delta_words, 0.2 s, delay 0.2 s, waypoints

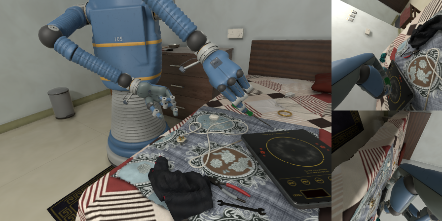R -17 420 881, 41 39 -82, 87 10 48, 37, tips 27 31 198, 27 118 200, 11 70 120, -19 65 106. L 269 299 669, 60 80 -4, 0 6 100, 4, tips 27 -54 198, 29 -96 201, 11 -72 101, -19 -69 90. Camera 518, -3 41 91, 100 6 0

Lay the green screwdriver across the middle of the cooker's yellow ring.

R left 29 up 31 away 58 tipaway 0 close 1t500499500i500500501m500501500r500500500 L right 64 down 39 near 37 tipnear 1 cw 10 tipright 20 close 4t502487497i502512497m500500500r500501501
